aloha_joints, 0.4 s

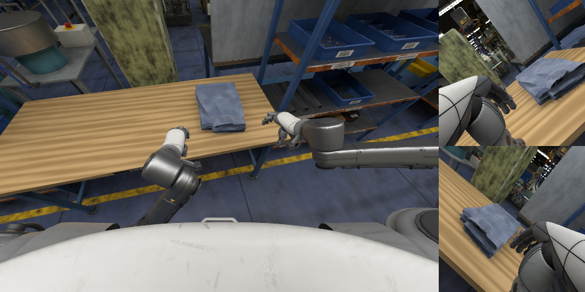R joints 50 80 -88 140 -3 -49 91, 501 -222 204, 23 9 -97, 91 35 24, 88, tips 10 -1 134, 25 103 135, 7 104 135, -12 104 131. L joints 0 12 -45 143 -33 -93 38, 439 135 204, 34 2 -94, -94 -5 -34, 52, tips 13 -17 134, 24 -85 135, 7 -85 135, -12 -85 131. Torso joints 810. Base. Head 0 57. Camera 116 -2 695, 54 0 -84, 0 -100 0
[0.002, 0.214, -0.791, 2.493, -0.574, -1.618, 0.656, 0.50, 0.013, -0.017, 0.134, 0.024, -0.085, 0.135, 0.007, -0.085, 0.135, -0.012, -0.085, 0.131, 0.865, 1.402, -1.537, 2.436, -0.051, -0.863, 1.581, 0.85, 0.010, -0.001, 0.134, 0.025, 0.103, 0.135, 0.007, 0.104, 0.135, -0.012, 0.104, 0.131, 0.810, 0.000, 0.000, 0.000, -0.001, 1.000]

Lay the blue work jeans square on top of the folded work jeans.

[-0.001, 0.214, -0.794, 2.498, -0.578, -1.619, 0.656, 0.50, 0.013, -0.017, 0.134, 0.024, -0.085, 0.135, 0.006, -0.086, 0.135, -0.011, -0.085, 0.131, 0.864, 1.404, -1.536, 2.442, -0.055, -0.866, 1.582, 0.85, 0.010, -0.001, 0.134, 0.025, 0.103, 0.135, 0.006, 0.104, 0.135, -0.012, 0.104, 0.131, 0.810, -0.005, 0.000, 0.000, -0.001, 0.998]
